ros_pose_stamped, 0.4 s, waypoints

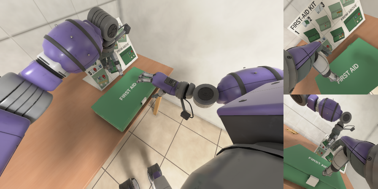R 385 -174 180, 54 33 -77, 65 41 64, 85, tips 15 -3 124, 24 97 125, 7 97 125, -10 40 66. L 545 -78 187, -31 -12 -94, -88 -34 33, 85, tips 15 3 124, 23 -97 126, 6 -97 125, -10 -40 66. Base. Head -25 55. Camera 135 -31 543, 52 -24 -82, -42 -91 0
right_pose: {position: {x: 0.3854, y: -0.1738, z: 0.1803}, orientation: {x: 0.458, y: 0.822, z: 0.294, w: 0.167}}
right_gripper: {position: 0.0847}
right_thumb: {thumb_x: 0.0147, thumb_y: -0.0029, thumb_z: 0.1242}
right_index: {index_x: 0.0238, index_y: 0.0967, index_z: 0.1254}
right_middle: {middle_x: 0.0068, middle_y: 0.0970, middle_z: 0.1255}
right_ring: {ring_x: -0.0099, ring_y: 0.0400, ring_z: 0.0656}
left_pose: {position: {x: 0.5453, y: -0.0784, z: 0.1869}, orientation: {x: 0.812, y: -0.559, z: -0.094, w: 0.139}}
left_gripper: {position: 0.0850}
left_thumb: {thumb_x: 0.0149, thumb_y: 0.0030, thumb_z: 0.1242}
left_index: {index_x: 0.0235, index_y: -0.0970, index_z: 0.1257}
left_middle: {middle_x: 0.0064, middle_y: -0.0969, middle_z: 0.1253}
left_ring: {ring_x: -0.0099, ring_y: -0.0399, ring_z: 0.0663}
base: {forward: 0.0000, left: 0.0000, turn_left: 0.000}
head: {pan: -0.437, tilt: 0.959}

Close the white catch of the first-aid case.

finished: true
